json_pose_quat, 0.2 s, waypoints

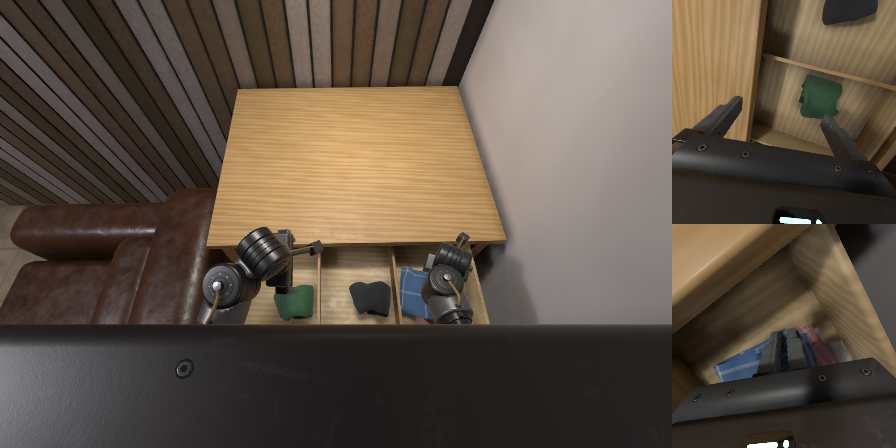R 403 -319 727, 19 -23 -95, -37 -92 14, 11. L 369 112 891, 26 -7 -96, -96 -2 -26, 110. Base. Head 0 62. Camera 115 -1 1578, 47 0 -88, 0 -100 0
{"right": {"position": [0.403, -0.319, 0.727], "rotation": [0.096, 0.972, -0.179, 0.116], "gripper": 0.011}, "left": {"position": [0.369, 0.112, 0.891], "rotation": [0.069, -0.703, 0.698, -0.119], "gripper": 0.110}, "base": [0.000, 0.000, 0.000], "head": [0.000, 1.082]}

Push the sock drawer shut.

{"right": {"position": [0.397, -0.318, 0.744], "rotation": [0.085, 0.977, -0.159, 0.117], "gripper": 0.014}, "left": {"position": [0.368, 0.113, 0.891]}, "base": [0.000, 0.000, 0.001]}
